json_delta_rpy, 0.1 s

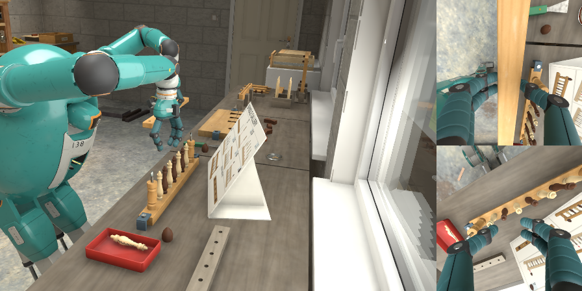R 434 -13 191, 0 1 -100, 41 91 1, 37, tips 0 -28 145, 12 27 146, -12 27 146. L 322 322 207, 1 1 -100, 100 -1 1, 30, tips 0 23 145, 12 -24 146, -12 -24 146. Base. Camera 806 -1041 594, -19 92 -35, 97 22 6

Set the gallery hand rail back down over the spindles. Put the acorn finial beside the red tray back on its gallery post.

{"right": {"position": {"x": -0.1, "y": -16.9, "z": 1.1}, "rotation": {"roll": -0.2, "pitch": 0.2, "yaw": 10.4}}, "left": {"position": {"x": 6.3, "y": -13.7, "z": -0.1}, "grip": 0.12}}
